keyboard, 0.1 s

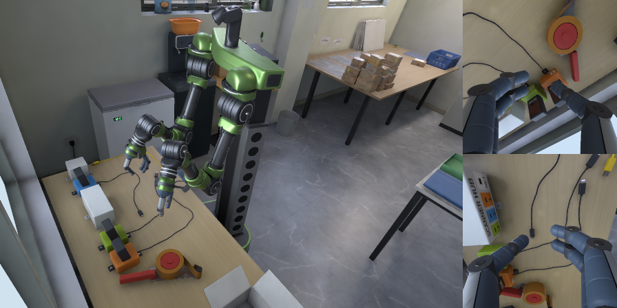R -313 906 1001, 0 100 1, 77 0 64, 30, tips 0 -24 145, 12 23 147, -12 23 147. L -149 863 753, -8 99 -11, -10 -12 -99, 30, tips 0 24 145, 12 -23 147, -12 -23 147. Base. Camera 1906, 8 60 79, 99 -13 0

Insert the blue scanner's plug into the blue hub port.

R> d2 f15 s10 q1
